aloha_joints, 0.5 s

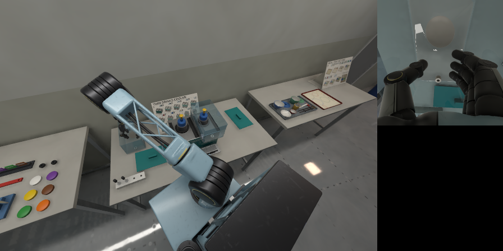R joints -21 60 -14 86 22 36 102, 795 149 77, 1 0 -100, -28 -96 -1, 55, tips 0 -42 176, 30 35 178, 0 36 178, -30 36 178. Torso joints 587. Base. Camera 0 157 992, 49 -39 -78, -62 -79 0
[-0.367, 1.046, -0.252, 1.509, 0.380, 0.629, 1.779, 0.36, 0.000, -0.042, 0.176, 0.030, 0.035, 0.178, 0.000, 0.036, 0.178, -0.030, 0.036, 0.178, 0.587, 0.000, 0.000, 0.000]

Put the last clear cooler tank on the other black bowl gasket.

[-0.369, 1.041, -0.255, 1.510, 0.378, 0.633, 1.781, 0.56, 0.000, -0.061, 0.174, 0.030, 0.046, 0.178, 0.000, 0.048, 0.177, -0.030, 0.050, 0.178, 0.587, 0.000, 0.000, 0.000]
